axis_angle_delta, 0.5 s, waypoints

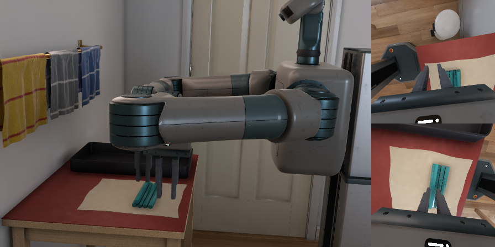R 527 -12 65, 0 0 -100, -100 0 0, 18. L 431 124 73, 0 0 -100, 100 0 0, 29. Base. Camera 272 1220 539, 10 -97 -23, -99 -11 3

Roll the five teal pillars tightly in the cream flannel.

right position: -0.6 -0.5 0.2; rotation: -0.82 0.46 0.34 0.1
left position: 0.0 -0.4 -0.2
base: 0.0 0.0 0.0
